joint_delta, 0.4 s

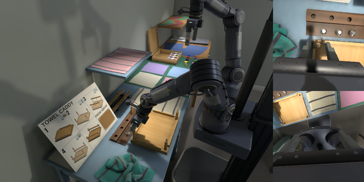R joints -38 20 24 65 -19 114 57, 309 -5 517, 0 0 -100, 0 -100 0, 110. L joints 67 25 44 117 -67 28 32, 424 404 118, 37 6 -93, 17 -99 0, 40. Torso joints 502. Base. Camera 30 962 794, 47 -70 -54, -83 -56 0

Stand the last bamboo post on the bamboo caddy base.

L430495492504487528570500
